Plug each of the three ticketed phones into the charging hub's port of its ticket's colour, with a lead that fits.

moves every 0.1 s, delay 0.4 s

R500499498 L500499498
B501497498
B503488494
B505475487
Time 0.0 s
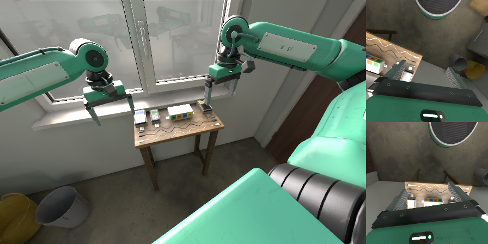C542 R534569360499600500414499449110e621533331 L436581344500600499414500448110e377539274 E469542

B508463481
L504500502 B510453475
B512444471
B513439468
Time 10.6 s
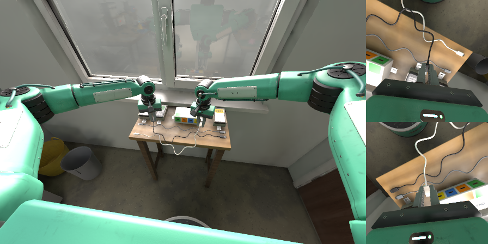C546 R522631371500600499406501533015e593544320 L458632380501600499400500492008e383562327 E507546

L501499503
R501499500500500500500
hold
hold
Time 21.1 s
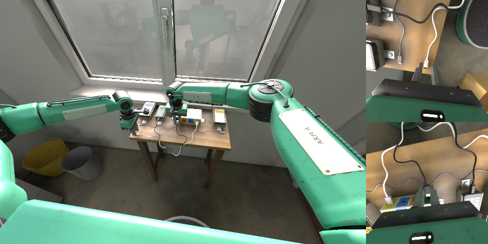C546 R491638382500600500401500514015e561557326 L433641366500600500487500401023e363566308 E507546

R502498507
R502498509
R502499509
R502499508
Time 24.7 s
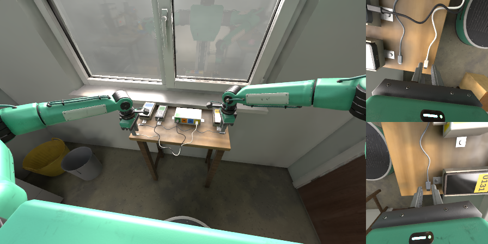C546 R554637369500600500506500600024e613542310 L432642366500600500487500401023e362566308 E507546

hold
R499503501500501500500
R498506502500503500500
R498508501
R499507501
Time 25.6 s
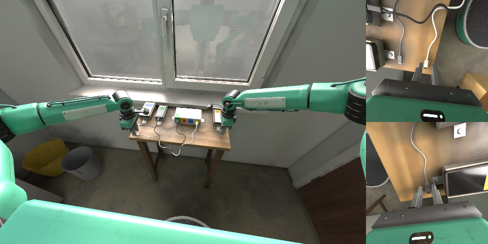C546 R554642370500600500516500599024e613545311 L433642366500600500487500401023e363566308 E507546

hold
R500500499500500500476
hold
hold
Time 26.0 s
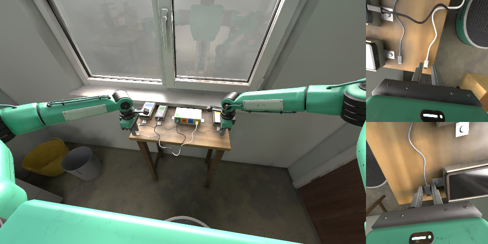C546 R554645370500600500516500599024e613547312 L433642366500600500487500401023e363566308 E507546

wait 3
R500493499500498500500
R499485499500495500500e498492500
R493477500500488500500
R484474500500480500500
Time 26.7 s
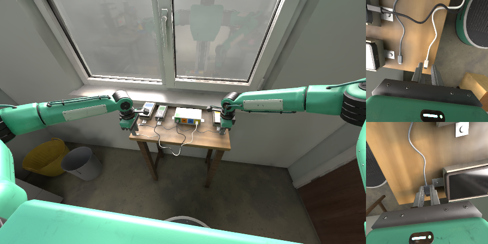C546 R554645370500600500516500599015e612547312 L433642366500600500487500401023e363566308 E507546

R473472502500471500500
R466474503500465500500
R462477503500463500500
R461481503499462501500e474498512
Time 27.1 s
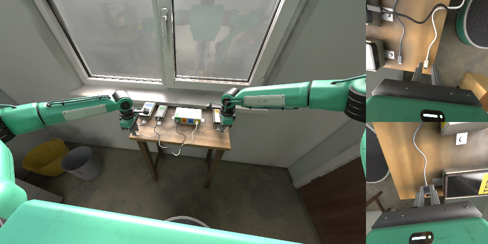C546 R553640370500600500507500600015e612543311 L433641366500600500487500401023e362566308 E507546

R460488504499462501500e471502513
R459495505500462500500e467506514
R458506504500462500500
R458512505500462501500
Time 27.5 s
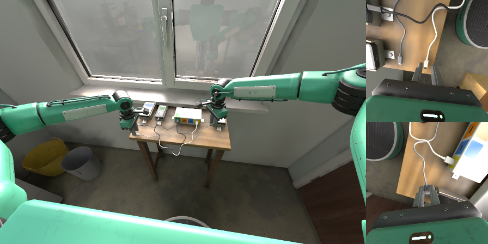C546 R537628372501600500454500589015e605541315 L433641366500600500487500401023e363566308 E507546

R465515505500467501500
R473515504501472501500
R485517505501480500500
R495517506501488500500
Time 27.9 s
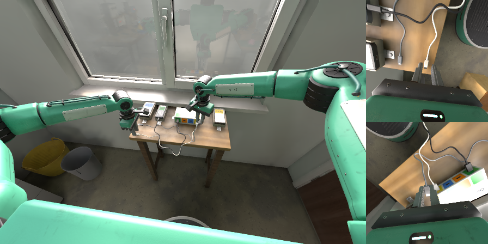C546 R519628374501600499414501550015e592543320 L433642366500600500487500401023e363566308 E507546

R501511507500495500500
R502503507
hold
R501499500
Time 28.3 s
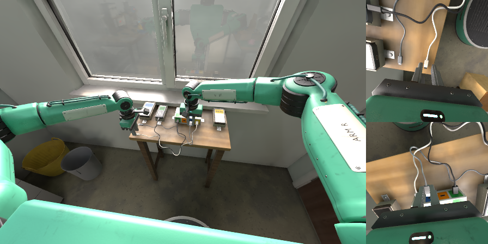C546 R510635377501600500401501516015e581550324 L433641366500600500487500401023e363566308 E507546

hold
hold
hold
hold
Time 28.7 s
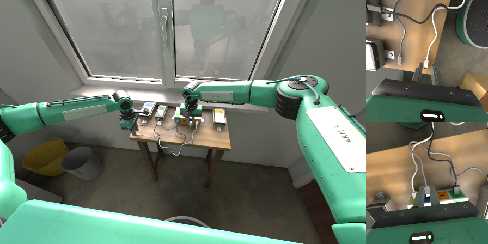C546 R510637379500600500401501514015e579553325 L433641366500600500487500401023e363566308 E507546

hold
R500499500
R500500501
R500500502
R501499503
R501499504
R502499505
R502499507
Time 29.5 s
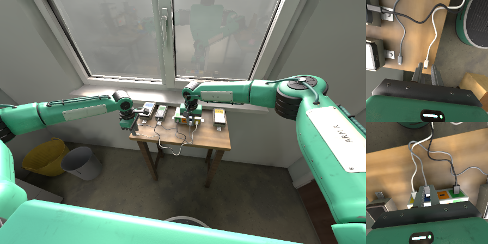C546 R510637380501600500401501514015e579553325 L433641366500600500487500401023e363566308 E507546

R502499510
R502499511
R503499511
R503499511
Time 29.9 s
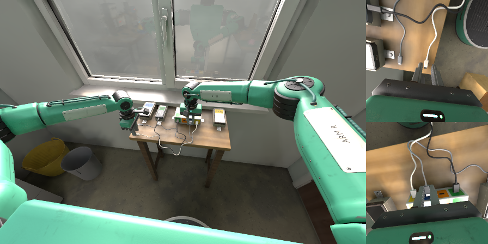C546 R510638381501600499401501514015e578554325 L433641366500600500487500401023e363566309 E507546

R502499509
R501499504
R501499501
R501499499
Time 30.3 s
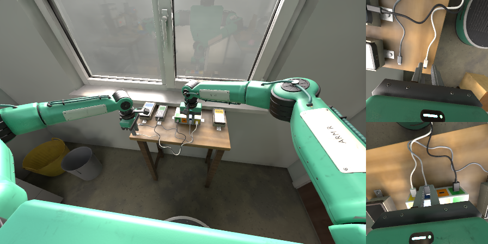C546 R510638383501600497401501514015e576555326 L433641366500600500487500401023e363566309 E507546

R501499498
hold
hold
hold
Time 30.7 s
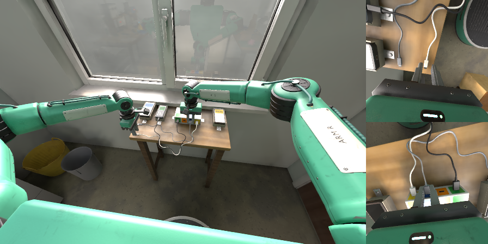C546 R510638383501600499401501514015e577555325 L433642366500600500487500401023e363566309 E507546

hold
hold
R501498497
hold
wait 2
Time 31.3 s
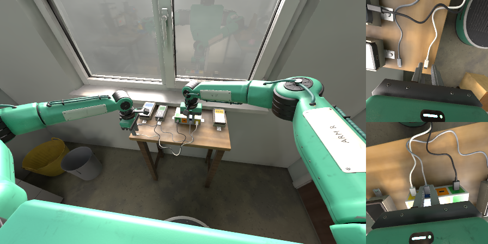C546 R510638383501600500401500514015e578554325 L433641366500600500487500401023e363566308 E507546

R501498497500500500512 L501503499
L501507500500499500500
L502509500
L501509500
L501508500
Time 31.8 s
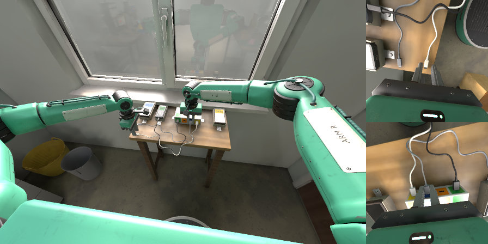C546 R510638383500600500401500514015e578554325 L433642365500600500487500401023e363566308 E507546

L501505499
L501502499
hold
L500500499500500500477
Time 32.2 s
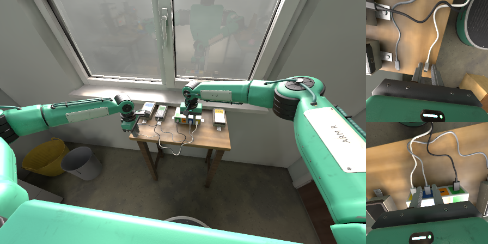C546 R510637382500600500401500514027e578554325 L433646366500600500488500401023e364568309 E507546

hold
hold
hold
hold
hold
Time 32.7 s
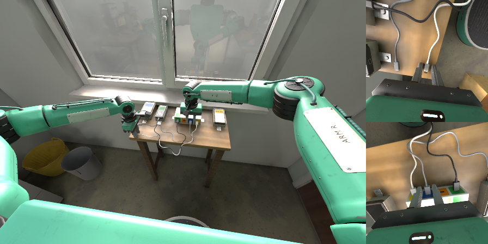C546 R510637382500600500401500514027e578554325 L433647366500600500488500401016e364569309 E507546

hold
hold
R500500500
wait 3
R501491498 L501493500501501500500
R503484496500500500540 L504484499501503500500
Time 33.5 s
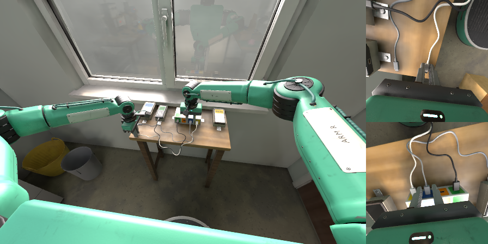C546 R510638383500600500401500514027e578554325 L433647366500600500488500401011e364569309 E507546

R515477487500500500540e517482496 L517476499500509500500
R529476478500500500533 L533473499500514501500
R543477471500500501500 L550472499500519501500e527492528
R552482466 L559473499500522500500e537491534
R555483464 L564475499500524500500e542492535
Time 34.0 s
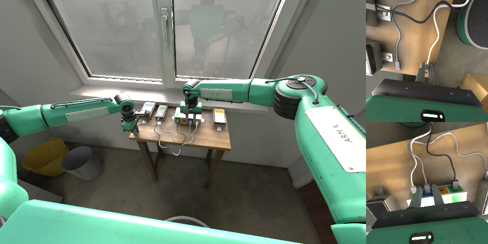C546 R510634382501600500401501514037e579552324 L434644366500600500486500401011e364568309 E507546

R555484464 L563476499500524500500e545495533
R555483464 L564479499500524500500e550495532
R555483463 L566482499500524500500e553494530
R556483463 L568487499501525500500e556496527
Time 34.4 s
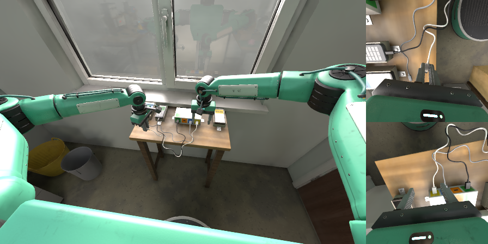C546 R526626371500600501401500514070e598543318 L452633366500600500461500408011e374564319 E507546

R556483463 L567492499501525499500e558500523
R555483464 L567498500500525499500e560502519
R554484464 L567503500500525500500e565503516
R550485466 L567508501501524500500e565507511
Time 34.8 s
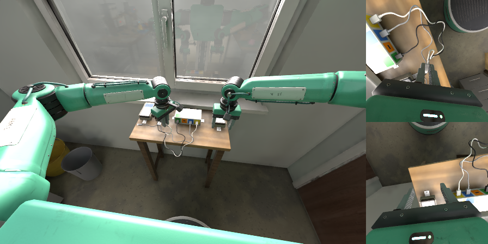C546 R549619356500600501401500513070e621536304 L479625367500600500431500428011e394562333 E507546

R544486470 L566512501501524499500e565511506
R531489479 L564515501501524499500e567510502
R519494486 L562517501501523500500e567510497
R508497493 L557517502501522500500
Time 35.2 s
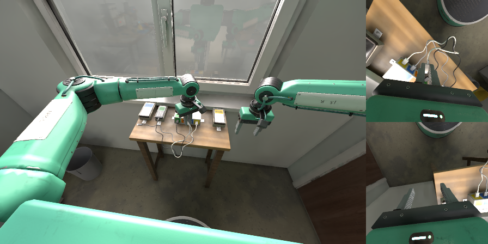C546 R572612342500600501401500513070e641534282 L508624367500600499409500458011e419561341 E507546

R502497498 L549516502500519499500
R499499499 L530518504500513499500
L512519507501507499500
L501513509501503499500
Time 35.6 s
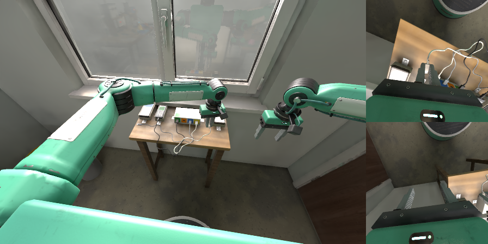C546 R586608332500600501401500513070e650536267 L535630368500600500400499492011e447565342 E507546

L499505508
hold
hold
L499499500
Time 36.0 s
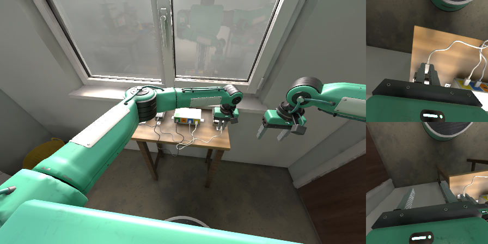C546 R586607332500600500401500513070e650536266 L550636369500600499401500512011e463570339 E507546

hold
hold
hold
hold
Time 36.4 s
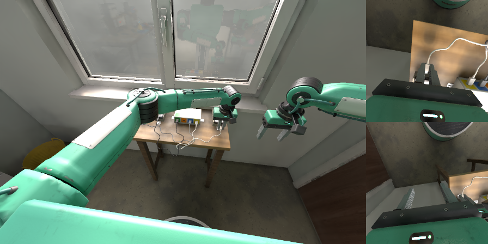C546 R586607332500600500401500513070e650536266 L550639372500600500401500513011e464571338 E507546

R498499499 L498499499
R497498499 L497499499
hold
hold
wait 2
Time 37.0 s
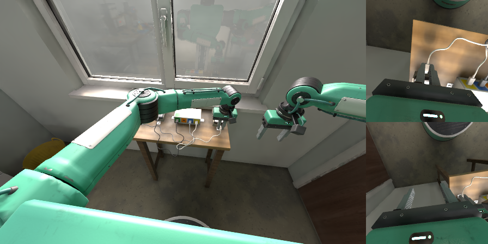C546 R586607332500600500401500513070e650536266 L550639372500600500401500513011e464571338 E507546

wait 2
L500499506
L501499512
L500500511
L499499506
L499499505
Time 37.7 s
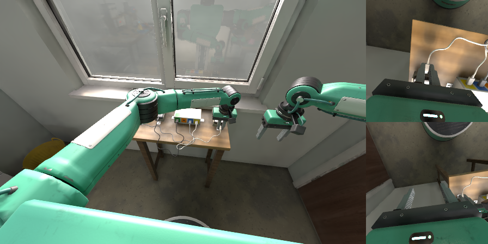C546 R586607332500600500401500513070e650536266 L550639372500600500401500513011e464571338 E507546

L500499505
L500498506
L500498507
L500499508
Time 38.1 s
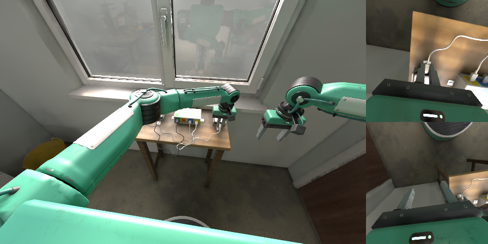C546 R586607332500600500401500513070e650536266 L550639376500600500401500513011e466571338 E507546

R499500500 L500499508
hold
hold
L499499504e500497500
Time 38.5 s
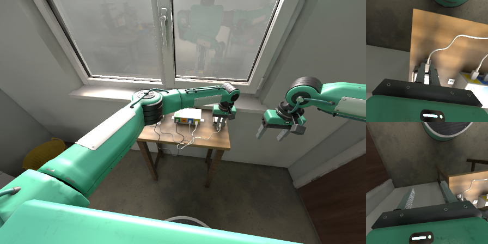C546 R586607332500600500401500513070e650536267 L551639378500600499401500513011e468572337 E507546

L499499501e499496501
L499499499
L498498498
hold
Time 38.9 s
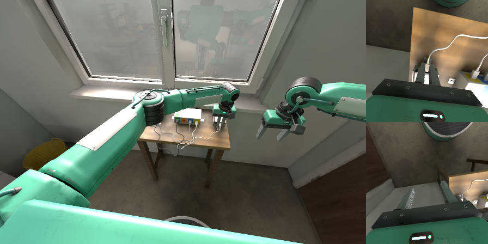C546 R586607332500600500401500513070e650536267 L551639379500600498401500513011e470572337 E507546

L499498498
hold
hold
hold
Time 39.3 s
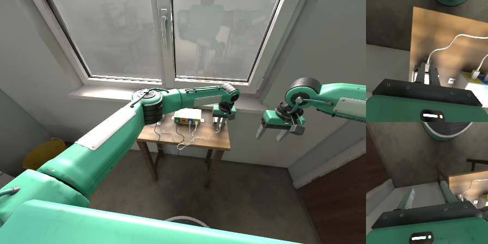C546 R586608332500600500401500513070e650536266 L551640378500600500401500513011e468571337 E507546

hold
L499499499500500500512
hold
hold
hold
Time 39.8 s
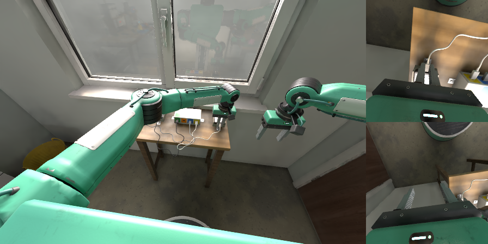C546 R586608332500600500401500513070e650536266 L550640378500600500401500513011e468571337 E507546

L498495498
L498488497500499500500
L489483497500494500497
L473483498500488500500
L455488501500483500500e455493511
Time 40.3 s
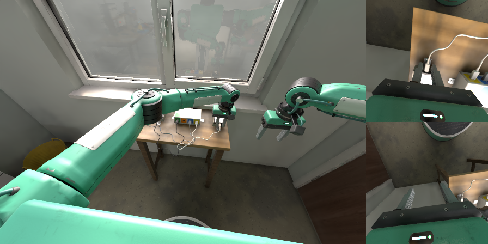C546 R586608332500600500401500513070e650536266 L551640378500600500401500513023e468571337 E507546

L442494503500479500500e444495510
L436499503500477500500e441498507
L434501504499476500500e439501502
L434501504499476499500e439501498
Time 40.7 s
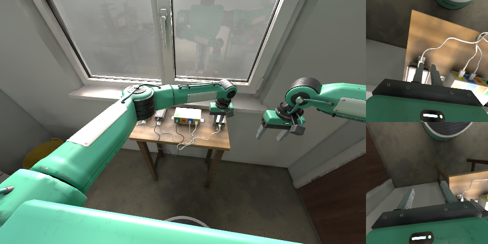C546 R586608332500600500401500513070e650536266 L543633377500600500400500501020e461568340 E507546

L434501504500476500500e443500495
L434501504500476500500e444500491
L434500505499476500500e447502488
L434501505499477500500e449502485
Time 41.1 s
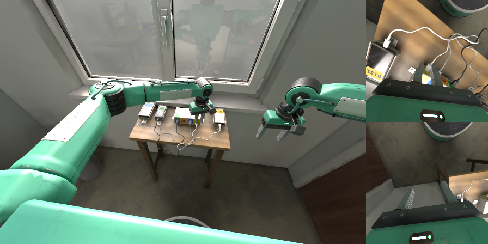C546 R586608332500600500401500513070e650536266 L517633379500600500405500468020e435566343 E507546

L434501504500477500500e451499483
L435501504500476500500e454499481
L434500504500476500500e456498479
L434501504500476500500
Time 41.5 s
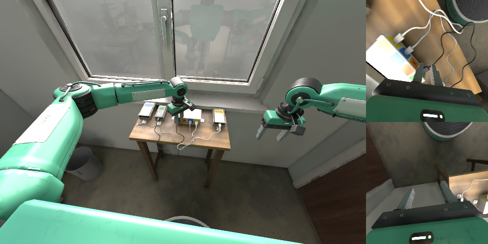C546 R586608332500600500401500513070e650536266 L489634381500600500422500437020e410566339 E507546

L435501504500477500500
L439503504499477500500
L446508504499478500500e475500481
L462513503500483501500e485503487
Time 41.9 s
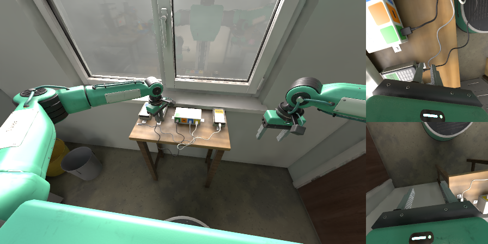C546 R586607332500600500401500513070e650536266 L461634383500600501449501414020e389565330 E507546

L482515501501490501500e495506495
L495513499500495500500e501507500
L499506499500498500500e502502502
Le502500502
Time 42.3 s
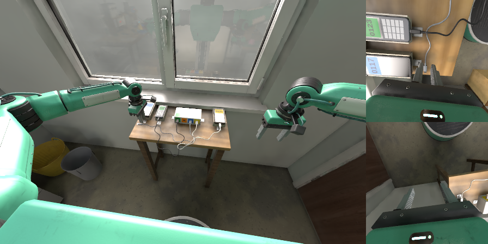C546 R586607332500600500401500513070e651536266 L440636384501600500476500403020e374565320 E507546

hold
hold
L498503501500498500500
L495506503500496500500
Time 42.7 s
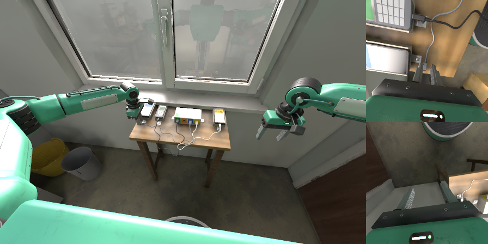C546 R586608332500600500401500513070e650536266 L435641385500600500486500401020e372567318 E507546

L495507502500496500500
L497507501
L499507500500499500500
L500506500
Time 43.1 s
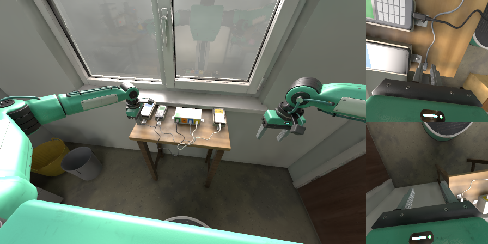C546 R586607332500600500401500513070e650536266 L434642385500600500487500401020e372567319 E507546

L500503499
R500499499
L499500499500500500480
hold
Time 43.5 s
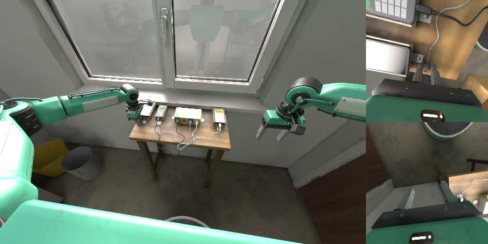C546 R586607332500600500401500513070e650536266 L433645386500600500491500400020e373569319 E507546

hold
hold
hold
hold
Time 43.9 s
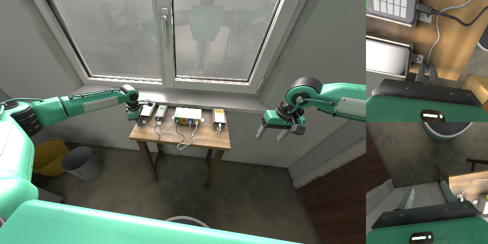C546 R586607332500600500401500513070e650536266 L433646386500600500491500400011e373569319 E507546

L500498499500505500500
L500496499500511500500
L500492499500519500500
L501490499501528500500
L502489500501534500500e502495502
L502489500500538500500e503494503
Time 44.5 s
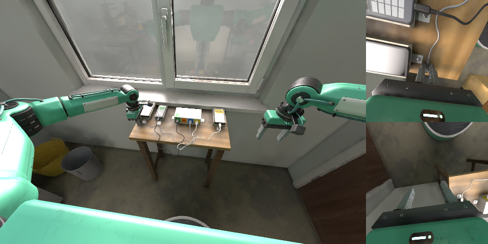C546 R586607332500600500401500513070e650536266 L433646386500600500489500401011e373569319 E507546

L503491500500540501500e504496504
L504495499500540501500e504497504
L505495500500540500500
L505495500500539500500
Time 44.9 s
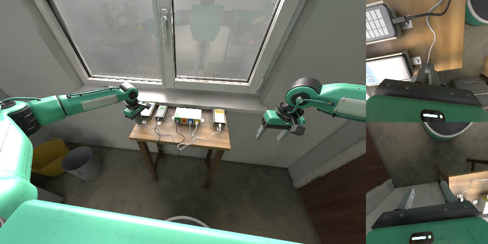C546 R586608332500600500401500513070e650537266 L433643386500600501447501415011e372569318 E507546

L505496500500538500500
L505496500500537501500
L503497501500530501500e505498504
L502497501500521500500
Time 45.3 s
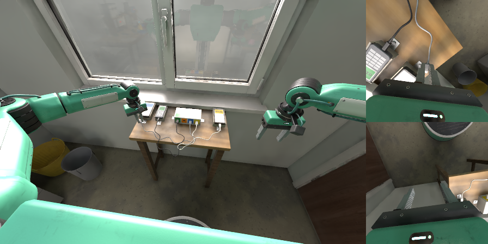C546 R586608332500600500401500513070e650536266 L435640386500600500409500459011e373566319 E507546

L502498503500512500500
L502499504
L501499503
L500498501
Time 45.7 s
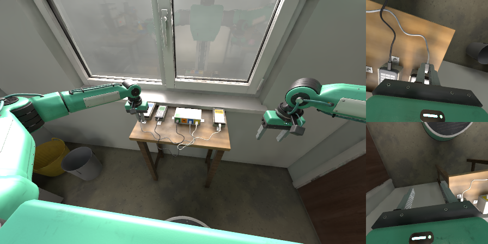C546 R586608332500600500401500513070e650536266 L437640387500600500400500506011e375567320 E507546

hold
hold
hold
hold
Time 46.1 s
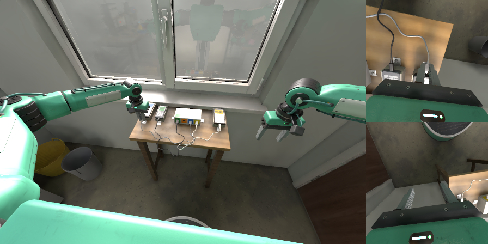C546 R586608332500600500401500513070e650536266 L437639388500600500401500513011e376566321 E507546

hold
Re499505501 L500500501e502506502
L501500504e504506503
L501500505
L501498505
L501499504
L501499506
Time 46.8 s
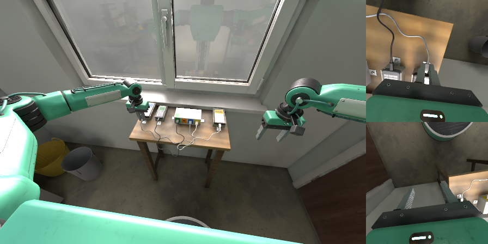C546 R586608332500600500401500513070e650536266 L437639389500600500401500513011e376566322 E507546

L501499507
L501499509
L501499510
L501499510503500499500
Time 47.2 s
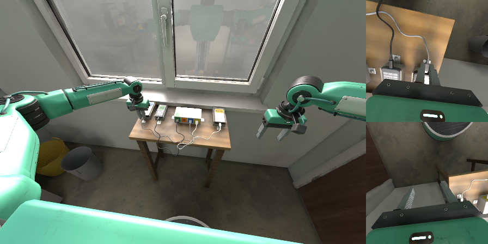C546 R586606332500600500401500513070e650536266 L438638391500600499401500513011e378566323 E507546

L501500509
hold
L500499504
L500499502
